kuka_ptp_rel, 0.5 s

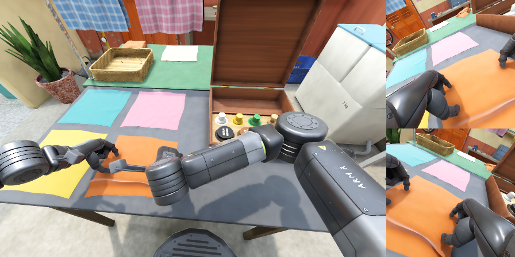R joints 85 1 -95 118 37 -95 121, 347 141 820, -1 28 -96, 100 1 -1, 30, tips 15 16 125, 15 78 126, 6 43 74, -10 40 66, -21 39 59. L joints 90 99 -100 137 58 -41 55, 360 314 819, 0 -27 -96, -100 0 0, 30, tips 15 -16 124, 15 -78 126, 6 -43 74, -10 -40 66, -21 -39 59. Torso joints 203. Base. Head 5 42. Camera 140 10 1283, 64 6 -76, 9 -100 -1

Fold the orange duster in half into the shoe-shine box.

R: PTP_REL {A1 -0.75, A2 -0.05, A3 -0.82, A4 -0.30, A5 -1.01, A6 0.36, A7 0.20}
R: GRIP(29.2)
L: PTP_REL {A1 -0.76, A2 -0.50, A3 -0.91, A4 -0.49, A5 -1.86, A6 1.11, A7 1.07}
